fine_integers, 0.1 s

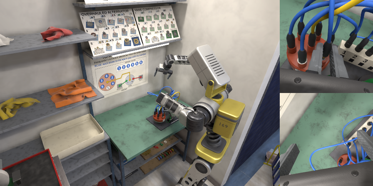R 552 -203 385, 44 -16 -88, -72 -65 -24, 110. L 426 -100 133, 91 1 -42, 2 -100 1, 14. Base. Camera -195 961 1043, 56 -65 -52, -76 -65 -1
55185,-20323,38531,-27137,12924,-7440,11000,42561,-10005,13270,26427,321,16946,1407,0,0,0

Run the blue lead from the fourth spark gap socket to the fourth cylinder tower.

55192,-20326,38525,-27137,12925,-7439,11000,42561,-10004,12670,26429,316,16938,41,16,2,1
